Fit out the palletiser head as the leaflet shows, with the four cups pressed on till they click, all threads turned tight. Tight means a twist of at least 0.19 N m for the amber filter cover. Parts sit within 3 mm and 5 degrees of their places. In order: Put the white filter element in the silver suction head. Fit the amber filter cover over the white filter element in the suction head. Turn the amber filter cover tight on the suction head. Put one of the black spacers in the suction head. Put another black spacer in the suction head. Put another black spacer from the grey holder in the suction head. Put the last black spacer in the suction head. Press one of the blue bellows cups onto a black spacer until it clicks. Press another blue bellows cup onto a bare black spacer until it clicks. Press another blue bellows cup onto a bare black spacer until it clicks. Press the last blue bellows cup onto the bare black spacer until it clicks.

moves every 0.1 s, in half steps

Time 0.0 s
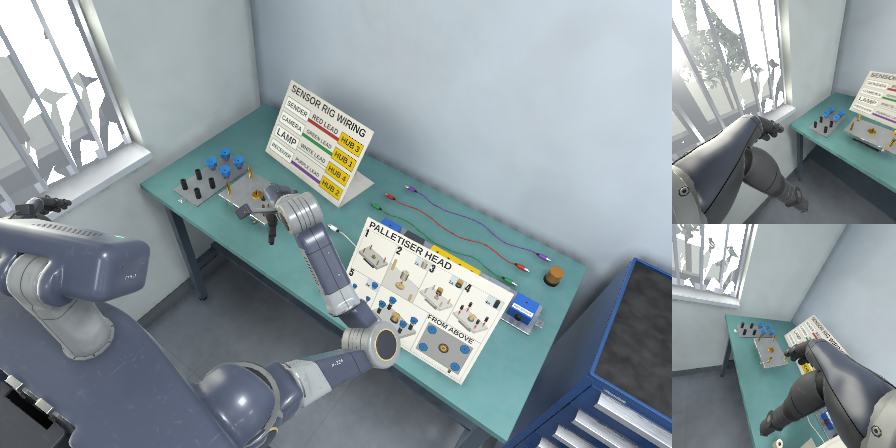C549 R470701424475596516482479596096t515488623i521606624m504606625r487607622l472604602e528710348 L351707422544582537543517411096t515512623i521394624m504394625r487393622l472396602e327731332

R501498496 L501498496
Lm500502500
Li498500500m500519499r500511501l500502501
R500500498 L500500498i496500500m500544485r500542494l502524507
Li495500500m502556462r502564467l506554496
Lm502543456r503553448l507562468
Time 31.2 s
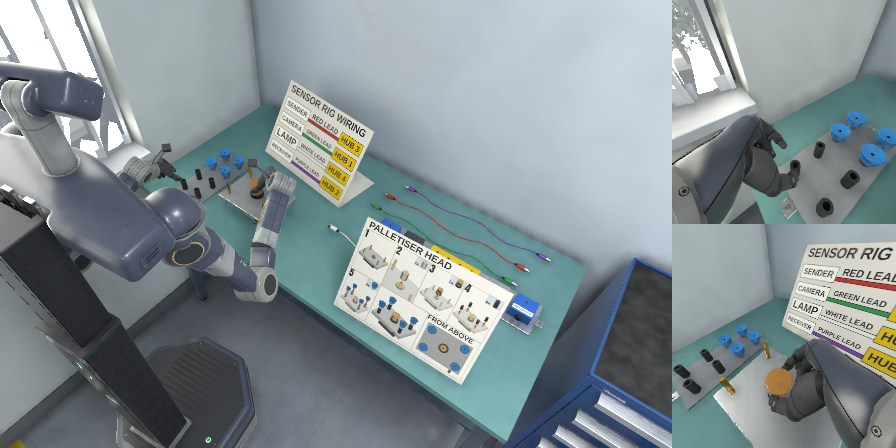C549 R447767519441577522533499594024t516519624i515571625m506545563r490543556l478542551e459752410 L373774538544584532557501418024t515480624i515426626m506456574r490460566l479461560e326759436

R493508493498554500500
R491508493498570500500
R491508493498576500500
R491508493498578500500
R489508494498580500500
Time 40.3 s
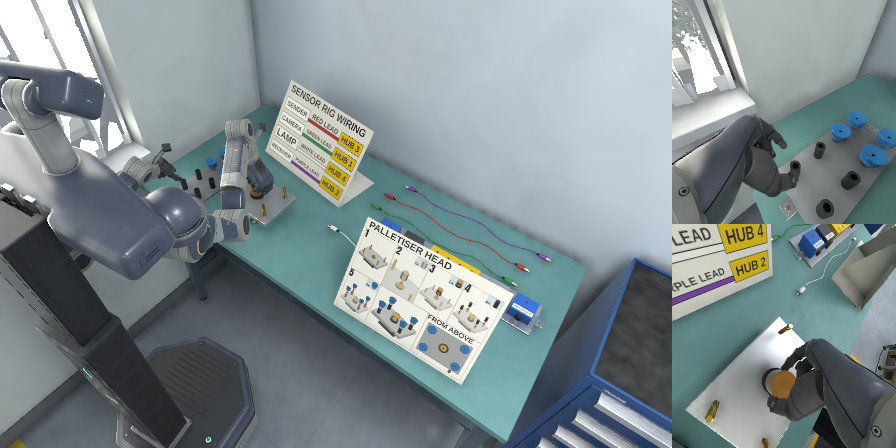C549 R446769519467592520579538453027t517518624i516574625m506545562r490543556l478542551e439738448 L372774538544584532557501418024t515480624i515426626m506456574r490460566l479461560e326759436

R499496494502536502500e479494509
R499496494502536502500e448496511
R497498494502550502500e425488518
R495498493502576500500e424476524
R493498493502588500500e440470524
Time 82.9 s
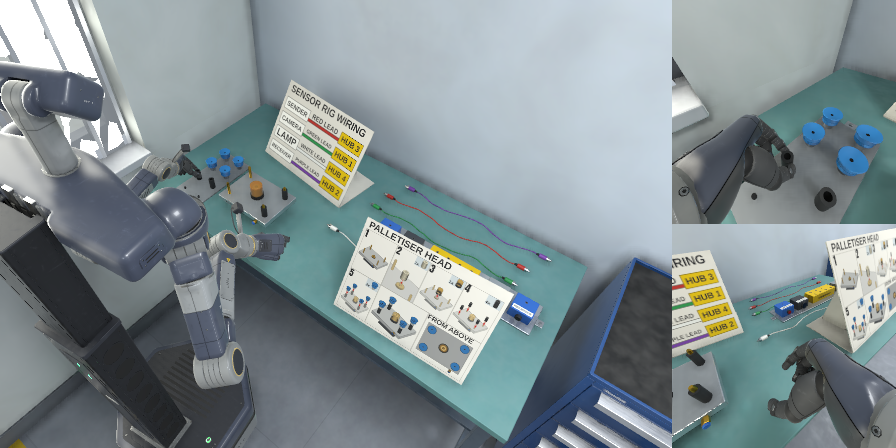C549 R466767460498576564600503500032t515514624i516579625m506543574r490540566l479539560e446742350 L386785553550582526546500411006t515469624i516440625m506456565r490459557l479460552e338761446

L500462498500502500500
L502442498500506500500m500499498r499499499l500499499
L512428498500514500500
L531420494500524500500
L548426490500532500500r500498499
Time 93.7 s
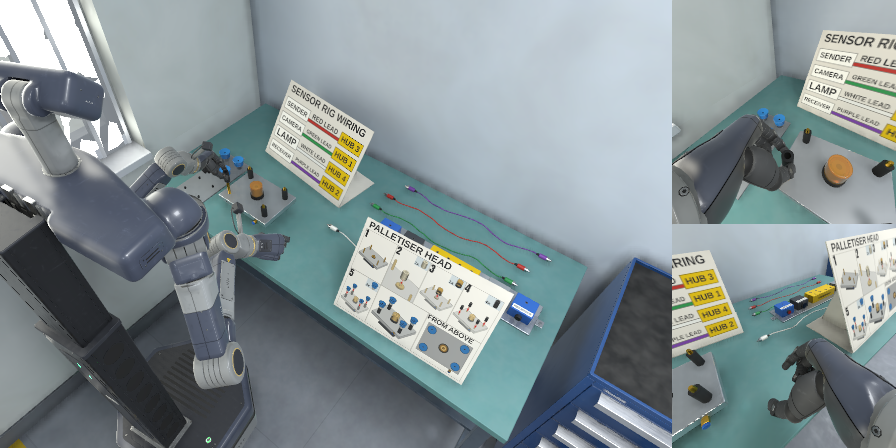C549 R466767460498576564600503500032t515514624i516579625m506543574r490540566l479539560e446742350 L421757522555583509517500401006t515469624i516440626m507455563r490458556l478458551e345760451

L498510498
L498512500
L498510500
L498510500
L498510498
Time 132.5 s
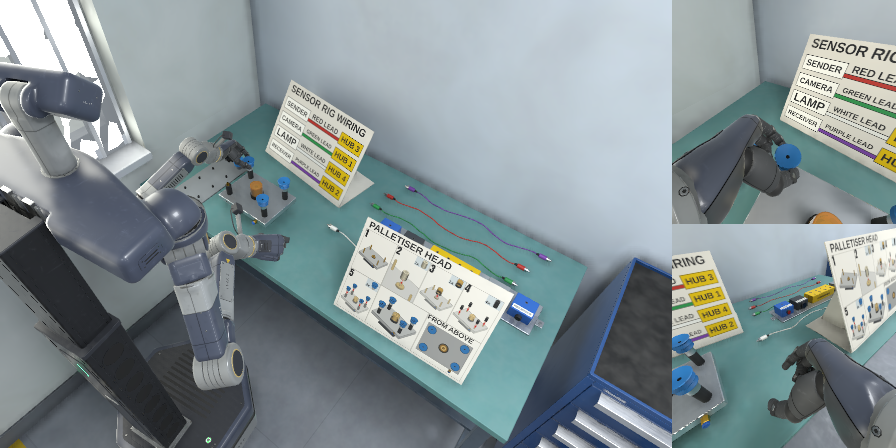C549 R465767459498576565600503500032t515514624i516579625m506543574r490540566l479539560e446742350 L436762542562578507511501401019t518477624i516430625m506455563r490457556l478458551e358756460

L498500500t500473491i504529489
L498494500t500476493i504526492
Lt500478494i504523493
L498494498t500479495i501521494
Lt501480495i502520494
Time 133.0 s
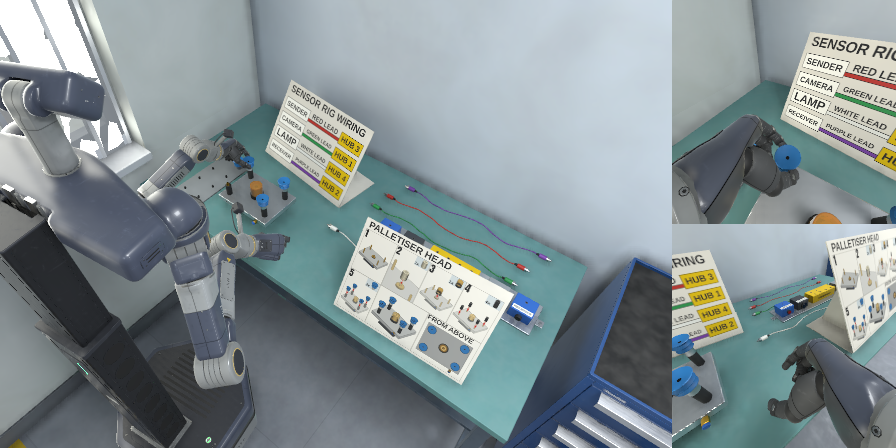C549 R466767460498576564600503500032t515514624i516579625m506543574r490540566l479539560e446742350 L436761542561579506511499401021t516478624i515431625m506455563r490457556l478458551e359755460

Lt501481496i502519495
L496500497t502482496i503518495
L496504497
L496506497t501491498i502509498
L498506498t499500500i499500500
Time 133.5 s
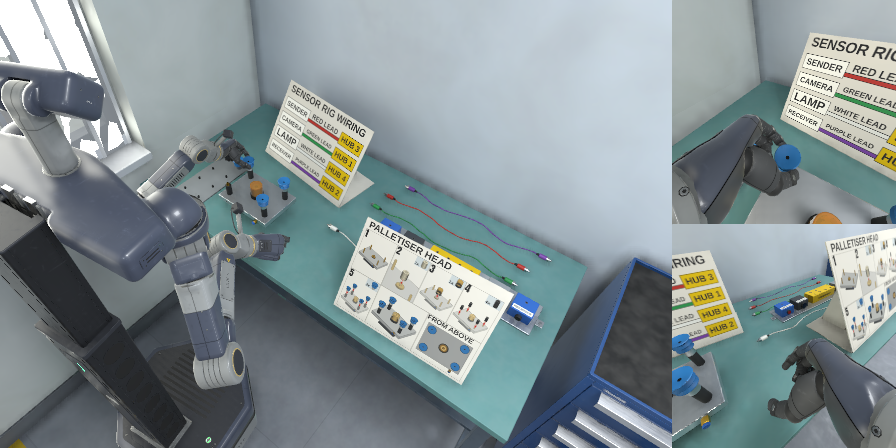C549 R466767460498576565600503500032t515514624i516579625m506543574r490540566l479539560e446742350 L436761542561579507511500401021t517478624i516430625m506455563r490457556l478458551e359755460

L498506498t499502500i499499500
Lt499503500i499498500
Lt499504500i500497500
Lt500506500i501493500m500501503r500501502l500501501
L498490500t500507500i501492500m500501505l500500503
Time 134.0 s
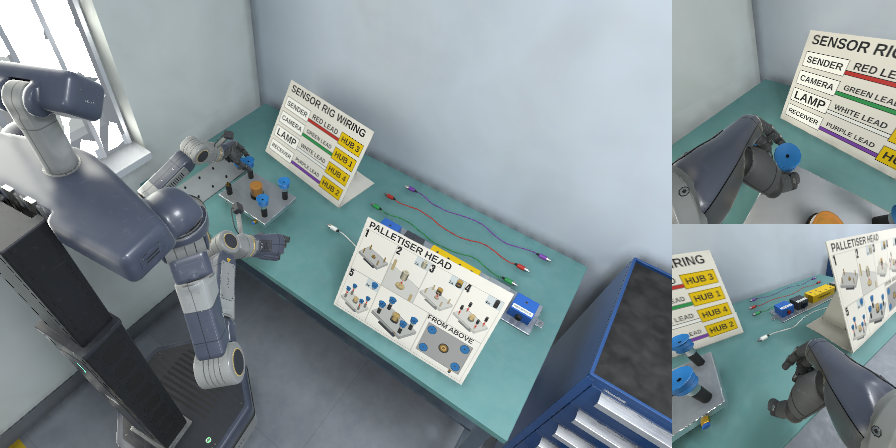C549 R466767460498576564600503500032t515514624i516579625m506543574r490540566l479539560e446742350 L436762542561579506511499401029t516484624i515424625m506455564r490458557l478459551e359756460

L498478500t500507500i501492500m500502507r500502506l501502505
L491464505i500495500m500501507r500501504l501501503
L482452514500498500500m500500506l501502505
L465460532500494500500r500502503
L444490555500490500500m500500502r500502503l500501504
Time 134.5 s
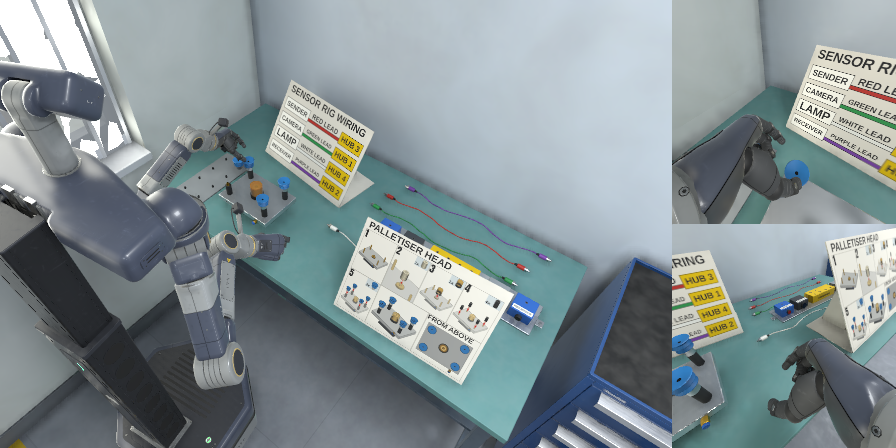C549 R466767460498576565600503500032t515514624i516579625m506543574r490540566l479539560e446742350 L431753547561579508514499401038t515490624i515417625m506456573r490460563l479461558e361754463

L432518567500486500500m500500501r500501503
L432536571500484500500m500500501r500500502
L443550565502484500500
L458560555502486500500r500499501l501500500
L476562541500488500500r500499501
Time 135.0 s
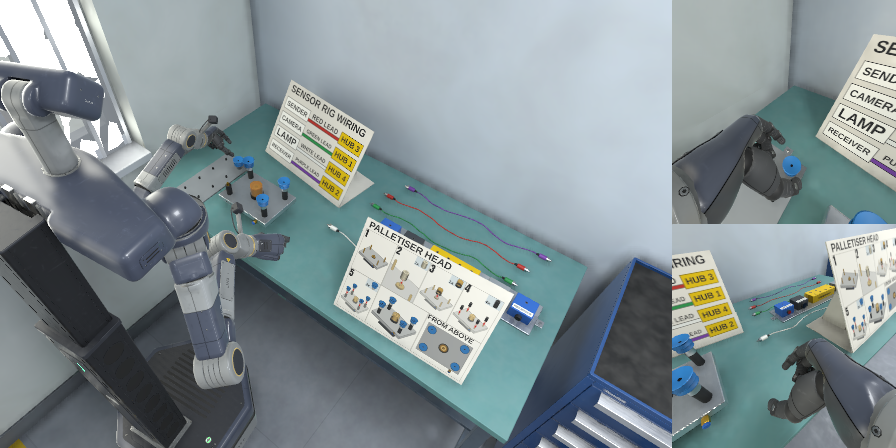C549 R466767460498576564600503500032t515514624i516579625m506543574r490540566l479539560e446742350 L416766566559579516527500404038t516490624i515417625m506456574r490460565l479461560e359754466

L492556525500492500500
L503544510502494500500
L503530505
L504516501
hold
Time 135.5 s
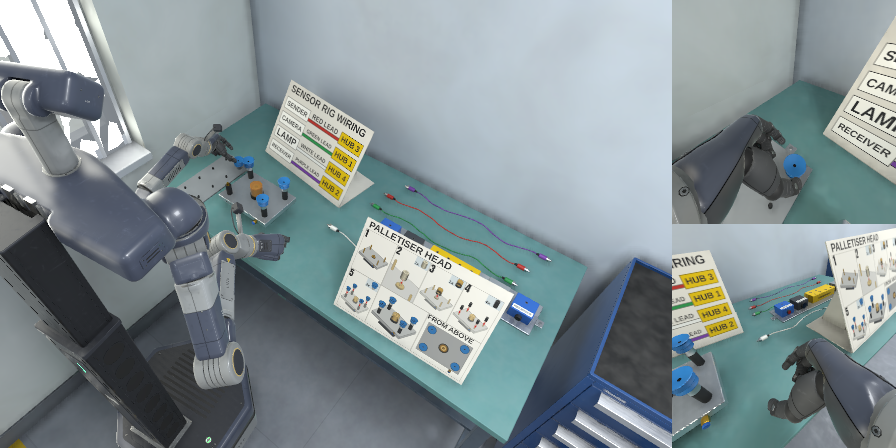C549 R466767460498576564600503500032t515514624i516579625m506543574r490540566l479539560e446742350 L417775568558579519531500405038t515490624i515417625m506456574r490460566l479461560e358754466

hold
hold
L504510499
L510524501t500496500i500504500
L514534504t500494500i500505500
L514538504t500484498i501516498m500500497r500500498l500500498
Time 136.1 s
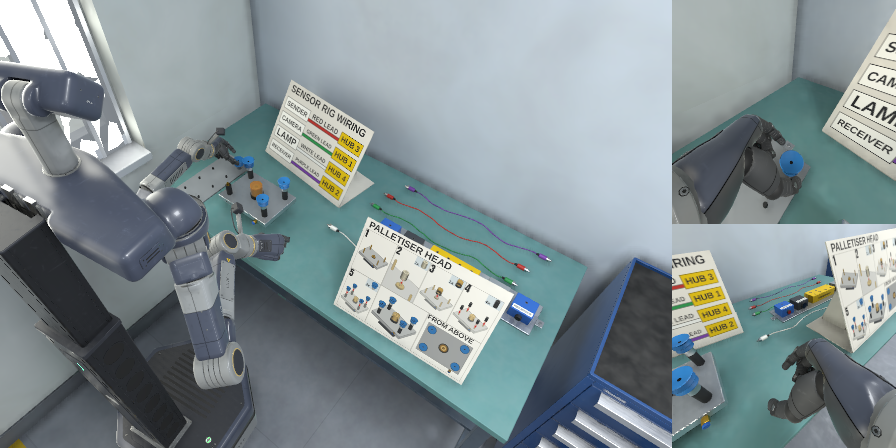C549 R466767460498576564600503500032t515514624i516579625m506543574r490540566l479539560e446742350 L419780569558579519531500405034t516487624i515420626m506456574r490460566l479461560e359754466

L510530501t500496500i500505500m500500501r500500501l500499500
L506518501500500500500t500497500i500505500m500500501r500500501l500500501
L500510498t500495500i500506500m500500501r500500501l500500501
Lt501478495i502523494m500500497r500500497l500500498
Lt503464488i505535486l501500497
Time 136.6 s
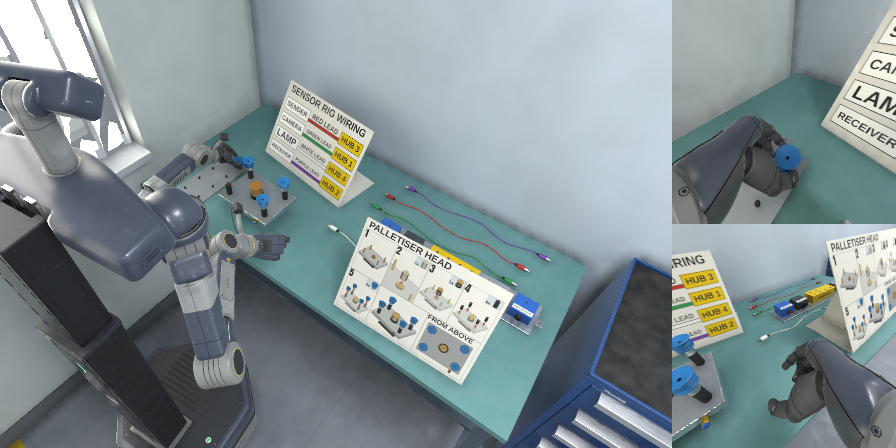C549 R466767460498576564600503500032t515514624i516579625m506543574r490540566l479539560e446742350 L421785569558579519531500405021t516479624i515430625m506457573r490460566l478461559e359754466

Lt504462486i506537484m500500497r500500497
Lt504461485i507538483m500500497r500500497l501499497
Lm500500497r500500497
Lm500500497l500500498
Lm500500497r500500497l500500498
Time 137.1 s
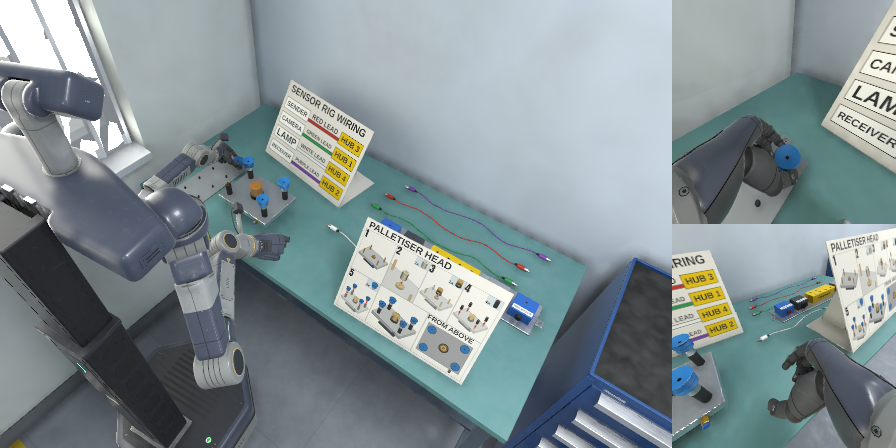C549 R466767460498576564600503500032t515514624i516579625m506543574r490540566l479539560e446742350 L421785569558579519531500405019t515477624i514431625m507456568r490460561l479460555e359754466

L498496500
L498488500m500500497r500499497l500499498
L498474500
L498454498
L499436492500502500500m500499498r500499498l500499498e514494502
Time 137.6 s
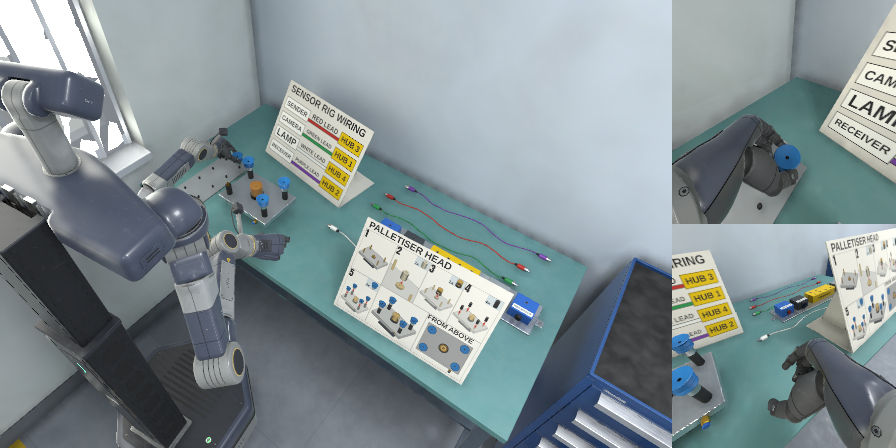C549 R466767460498576564600503500032t515514624i516579625m506543574r490540566l479539560e446742350 L421778569558579519531500405019t515477624i514431625m507456565r490459558l479459553e360753467

L499424478500504500500
L500420460500506500500
L498428439500506500500m500499499r499498499
L498438425500506500500
L497450417498508500500
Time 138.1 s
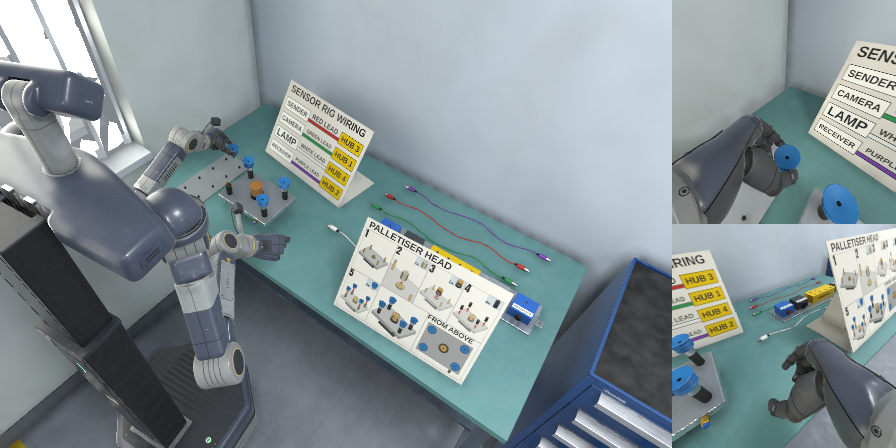C549 R466767460498576564600503500032t515514624i516579625m506543574r490540566l479539560e446742350 L421758554559579516526500403020t515477624i514431625m507455563r490457556l478458551e359755462

L496460411498508500500
L499470407500508500500
L499478407500508502500
L498486415498508502500
L499494423498506500500
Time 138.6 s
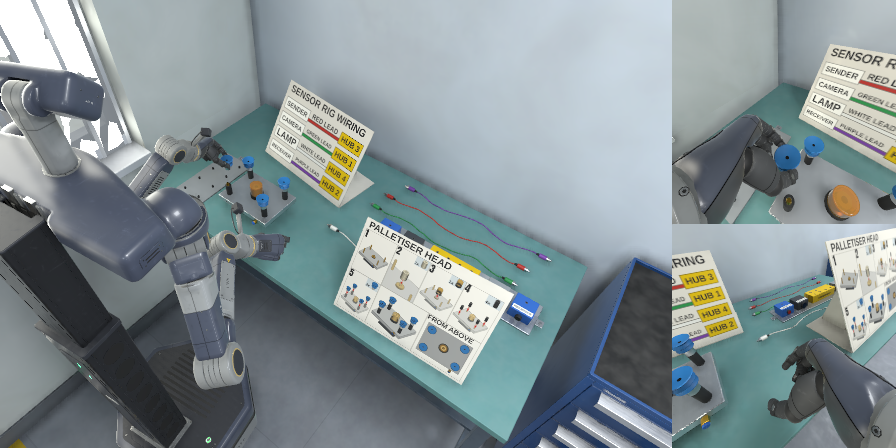C549 R466767460498576564600503500032t515514624i516579625m506543574r490540566l479539560e446742350 L421752530559580512519500402020t515477624i514431625m507455563r490457556l478458551e351758454

L497506437500504500500
L496514453500504500500
L498516473
L500516488t503462484
hold
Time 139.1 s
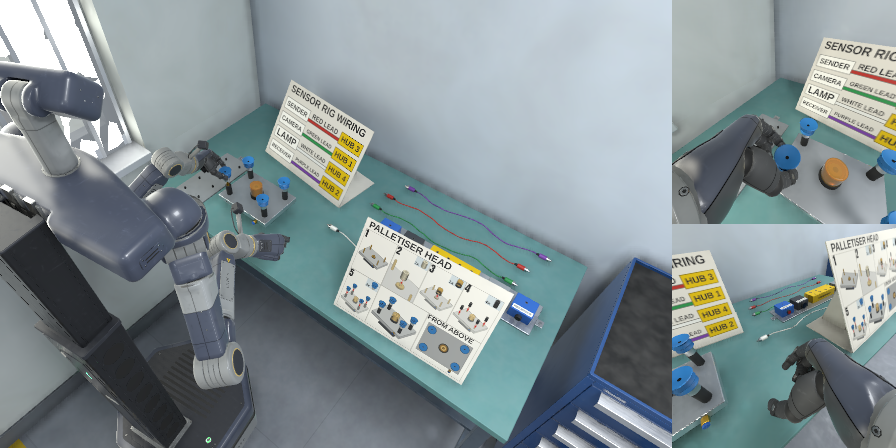C549 R466767460498576564600503500032t515514624i516579625m506543574r490540566l479539560e446742350 L421756521560580510517500401020t515477624i514430625m507455563r490457556l478458551e344760449

L498502500
hold
hold
hold
L498500498
L499504496
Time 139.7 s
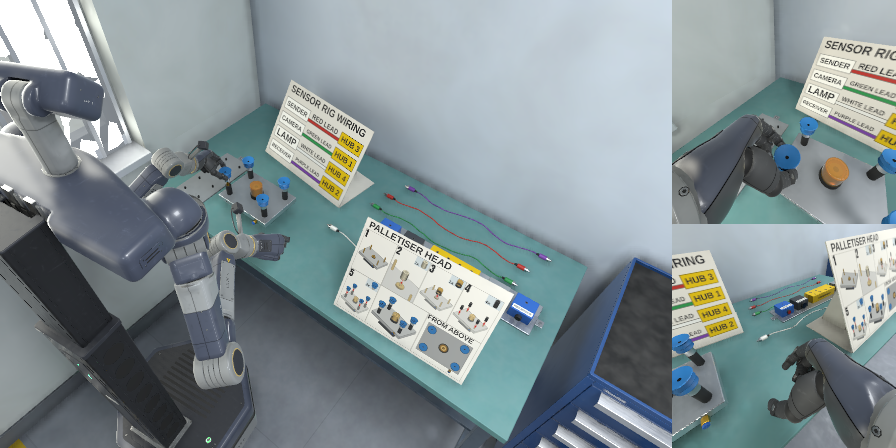C549 R466767460498576564600503500032t515514624i516579625m506543574r490540566l479539560e446742350 L420756522560580510517500401019t515477624i514430625m507455563r490457556l478458551e344760449

L501508496
L500508498
L498508500
L498510500
L496510499
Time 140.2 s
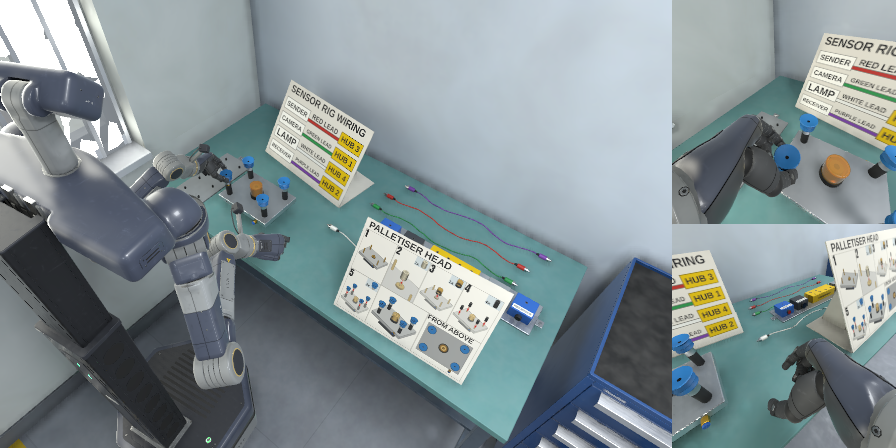C549 R466767460498576564600503500032t515514624i516579625m506543574r490540566l479539560e446742350 L421759521560580510517500401019t515477624i514430625m507455563r490457556l478458551e342760448

L496508497
L498508498
L498512498t502463485
L498512498
hold
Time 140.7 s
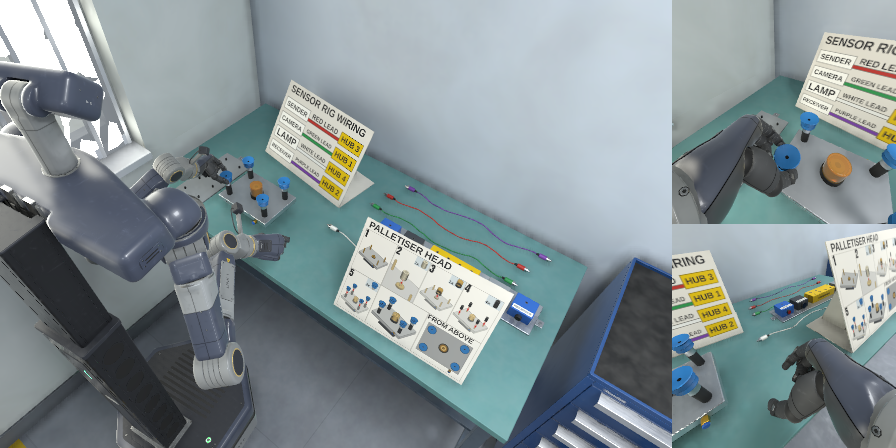C549 R466767460498576565600503500032t515514624i516579625m506543574r490540566l479539560e446742350 L421760521560579511517500401019t515477624i514430625m507455563r490457556l478458551e341760447

hold
L498508500
L498510500
L498514500
L496518499
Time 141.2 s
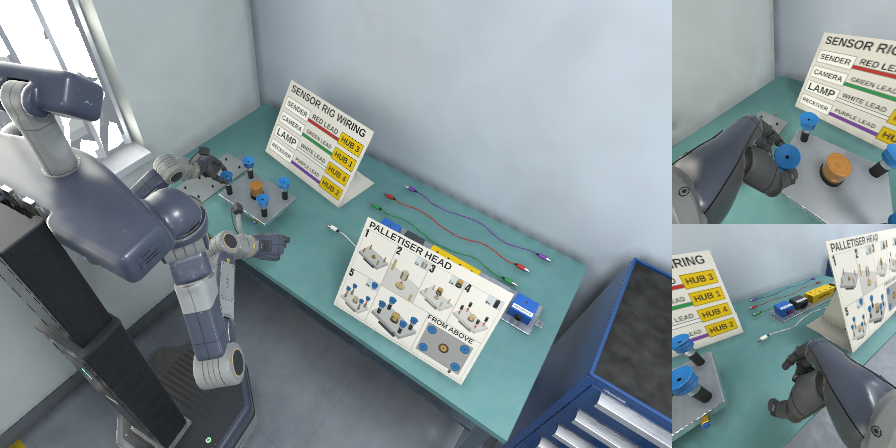C549 R466767460498576565600503500032t515514624i516579625m506543574r490540566l479539560e446742350 L421760521560579511517501401019t515477624i514430625m507455563r490457556l478458551e341760447

L496520499
L498522500
L498526500498500502500
L498528500
L498526500
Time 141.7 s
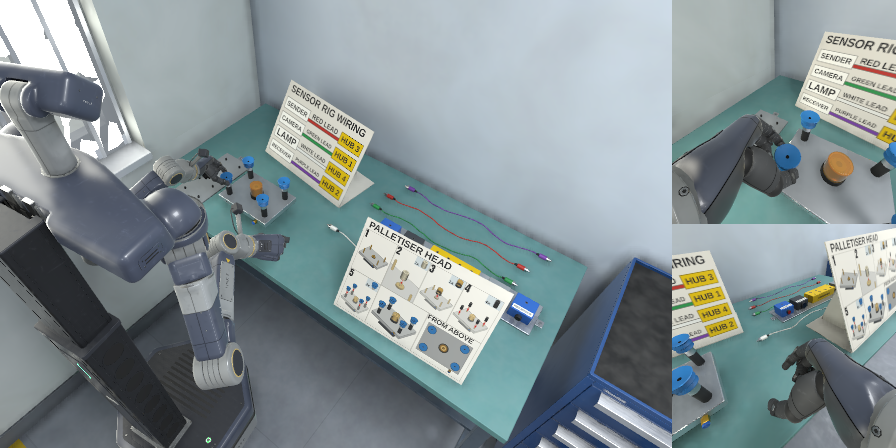C549 R465767460498576565600503500032t515514624i516579625m506543574r490540566l479539560e446742350 L421762521561578511517501401019t517477624i514430625m507455563r490457556l478458551e339760447

hold
Lt503462485
hold
hold
L500508500t501465487i506535486
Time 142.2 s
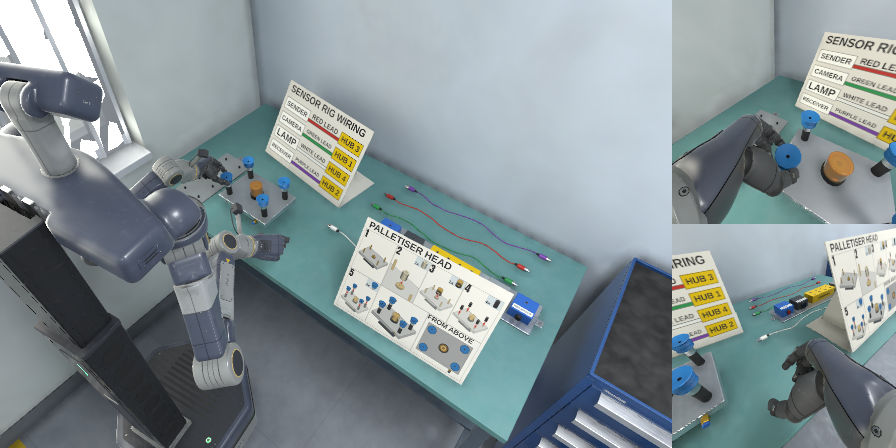C549 R465767460498576565600503500032t515514624i516579625m506543574r490540566l479539560e446742350 L420762521561578511517501401019t518476624i515430625m507455563r490457556l478458551e339760447

L500496500t501470490i505530489
L500494500t500474492i504527491
Lt501477494i504524493
Lt502478494i504521494
Lt502480495i504520495
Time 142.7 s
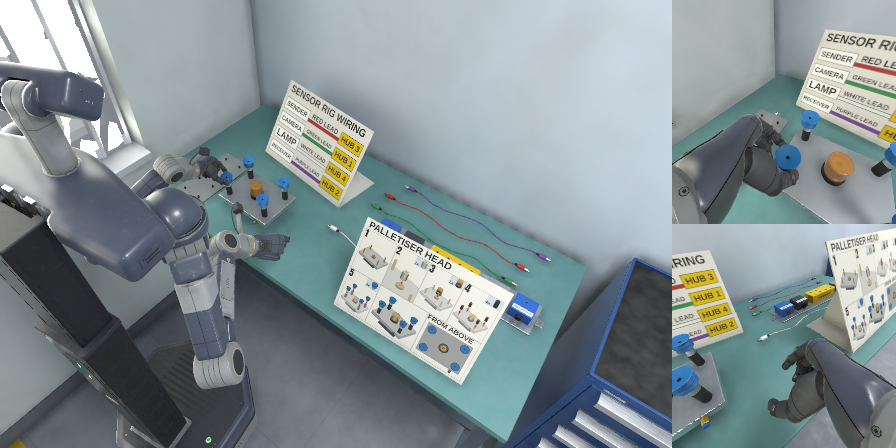C549 R466767460498576564600503500032t515514624i516579625m506543574r490540566l479539560e446742350 L420761521560579510517500401021t516478624i516430625m507455563r490457556l478458551e340760447

Lt502480495i502519495
Lt502482495i502518495
L498502498t502482496
L498506498t502486497i502514497
L498508498t500495499i500505499
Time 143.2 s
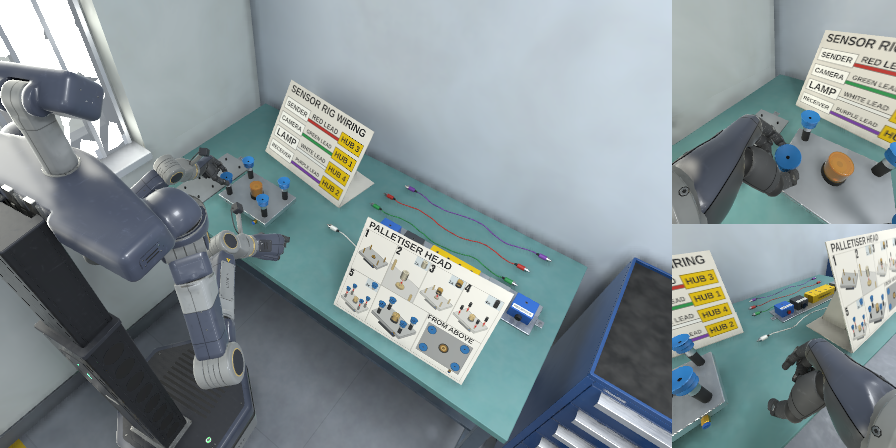C549 R466767460498576565600503500032t515514624i516579625m506543574r490540566l479539560e446742350 L420761521560579511517500401021t517478624i516430625m507455563r490457556l478458551e340760447

Lt500501500i500499500
Lt499502500i500498500
Lt499503500i500497500
Lt499504500i500496500
Lm500501503r500502502l500501502
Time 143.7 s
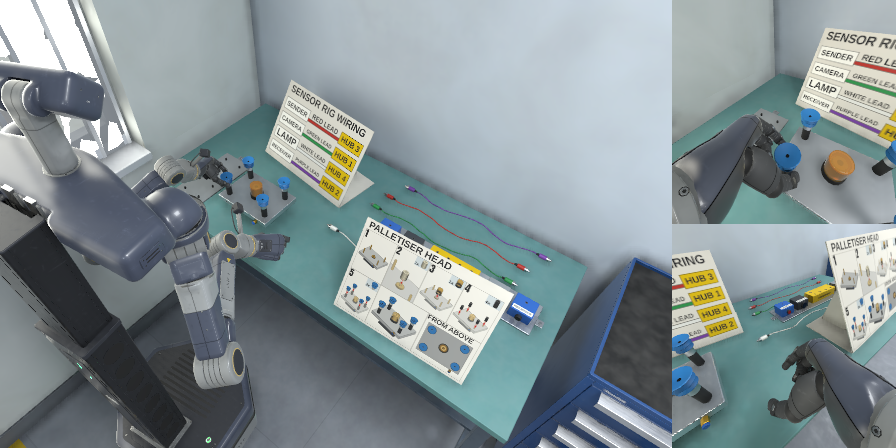C549 R466767460498576564600503500032t515514624i516579625m506543574r490540566l479539560e446742350 L421763521560579510517500401027t516482624i516426625m507455563r490457556l478458551e340760447

L498488498t500511500i500489500m500502507r500501504l500501503
L498476498t499514500i499486500m500502507r500502507l501503504
L498454500500500498500t499512500m500501507r500501506l501501505
L494434499501500494500m500500505r500501503
L487426490502500486500t500502500i500498500r500500502l500500503
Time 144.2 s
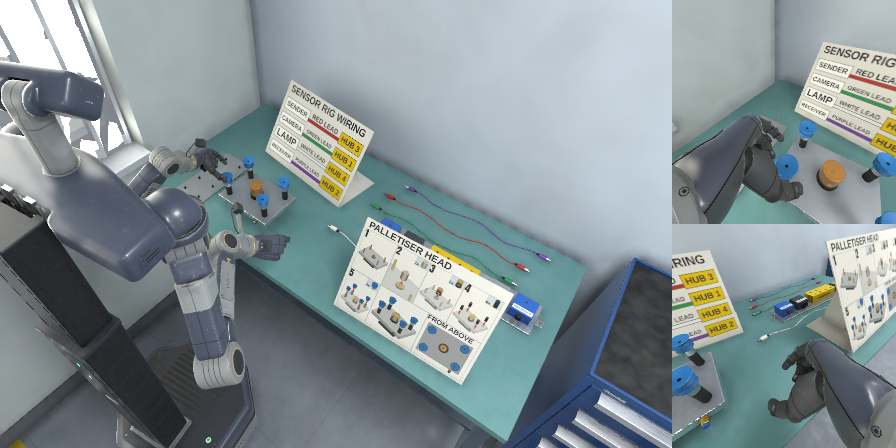C549 R466767460498576564600503500032t515514624i516579625m506543574r490540566l479539560e446742350 L420751521563577511517500401047t515496624i515411625m507457573r490459563l478460557e344760449

L478426483503500478500m500500502r500500502
L473440478505500478500l500500502
L471458476504500482500r500500502
L476474481502500488500l501500501
L484486488
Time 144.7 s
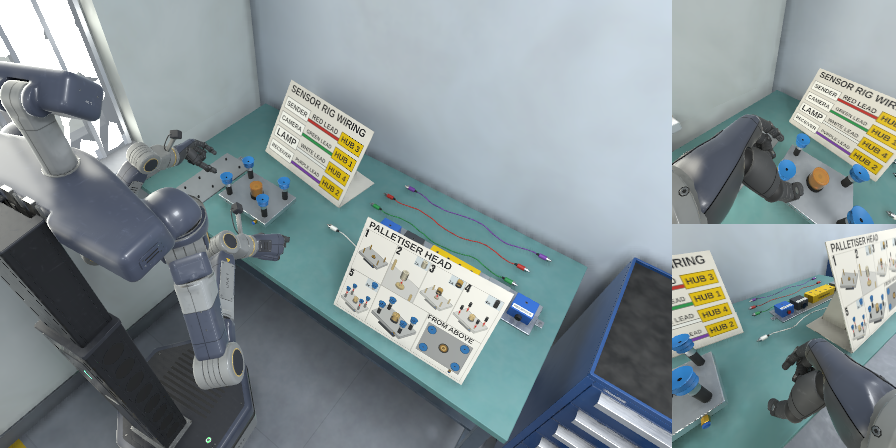C549 R466767460498576565600503500032t515514624i516579625m506543574r490540566l479539560e446742350 L414738516574566513517500401047t515496624i515411625m507457574r490459565l479461559e339760447

L491494493500500498500
hold
hold
hold
hold
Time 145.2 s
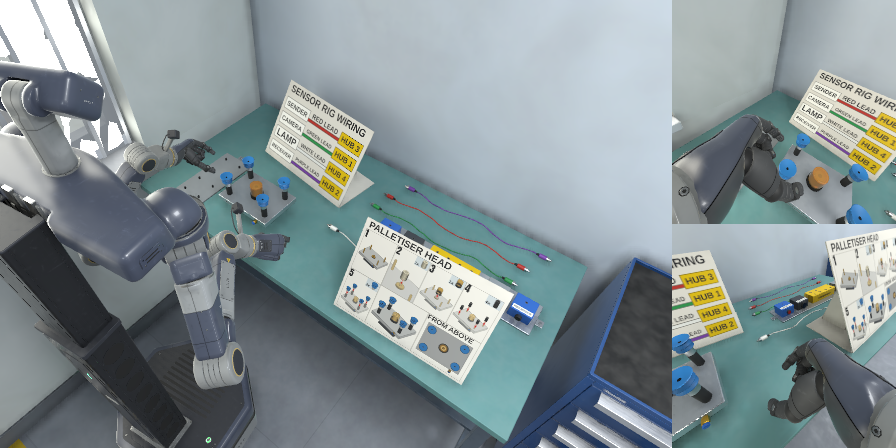C549 R466767460498576564600503500032t515514624i516579625m506543574r490540566l479539560e446742350 L414738515574566513517500401047t515496624i515411625m507457574r490459566l479461559e338760446

hold
hold
hold
hold
hold
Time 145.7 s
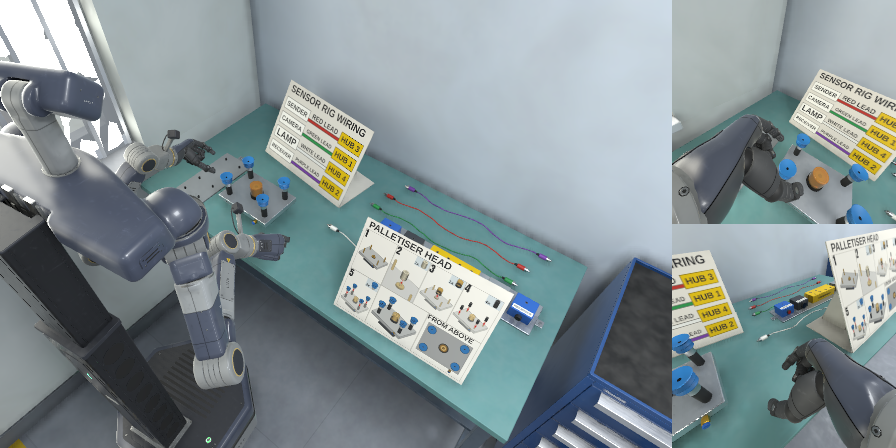C549 R466767460498576564600503500032t515514624i516579625m506543574r490540566l479539560e446742350 L414738515574566513517500401047t515496624i515411625m507457574r490459566l479461559e338760446

done
